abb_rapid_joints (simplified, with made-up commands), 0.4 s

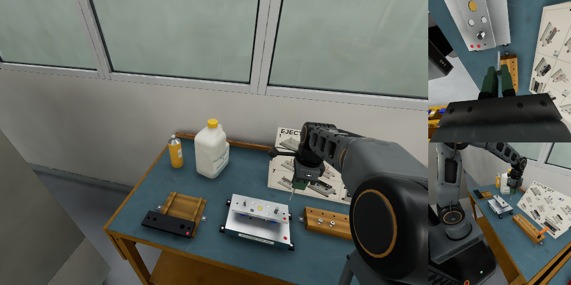R joints 2 11 102 0 66 93, 481 -18 217, 1 0 -100, 100 -9 1, 11. Torso joints 424. Base. Camera 26 182 687, 79 14 -59, 17 -99 0
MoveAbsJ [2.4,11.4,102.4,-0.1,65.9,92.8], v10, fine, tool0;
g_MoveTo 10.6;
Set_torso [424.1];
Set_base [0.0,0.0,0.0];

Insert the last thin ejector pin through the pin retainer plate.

MoveAbsJ [-10.9,7.1,107.0,0.1,65.7,106.0], v300, fine, tool0;
g_MoveTo 7.5;
